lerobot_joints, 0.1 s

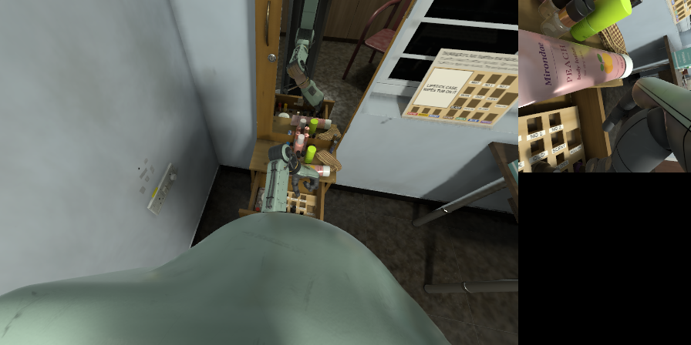R joints -6 12 88 -40 -100 41, 538 -79 166, -41 -20 -89, 61 -79 -10, 28, tips 19 23 149, 19 89 150, 8 52 89, -14 48 79. Torso joints 591. Base. Camera 96 17 1005, 50 13 -86, 25 -97 0
{"j1.pos": -6.3, "j2.pos": 12.3, "j3.pos": 88.4, "j4.pos": -39.9, "j5.pos": -99.8, "j6.pos": 41.0, "grip.pos": 25, "thumb_x.pos": 19.0, "thumb_y.pos": 23.3, "thumb_z.pos": 148.9, "index_x.pos": 19.4, "index_y.pos": 89.0, "index_z.pos": 149.9, "middle_x.pos": 8.1, "middle_y.pos": 52.3, "middle_z.pos": 89.4, "ring_x.pos": -13.6, "ring_y.pos": 48.1, "ring_z.pos": 79.4, "t1.pos": 590.7, "forward.pos": 0.0, "left.pos": 0.0, "turn_left.pos": 0.0}

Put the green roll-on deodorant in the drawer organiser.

{"j1.pos": -3.3, "j2.pos": 12.6, "j3.pos": 94.2, "j4.pos": -36.0, "j5.pos": -92.8, "j6.pos": 32.9, "grip.pos": 25, "thumb_x.pos": 19.1, "thumb_y.pos": 22.9, "thumb_z.pos": 148.9, "index_x.pos": 19.4, "index_y.pos": 89.0, "index_z.pos": 149.9, "middle_x.pos": 8.0, "middle_y.pos": 52.3, "middle_z.pos": 88.9, "ring_x.pos": -13.7, "ring_y.pos": 48.8, "ring_z.pos": 78.7, "t1.pos": 590.7, "forward.pos": 0.0, "left.pos": 0.0, "turn_left.pos": 0.0}
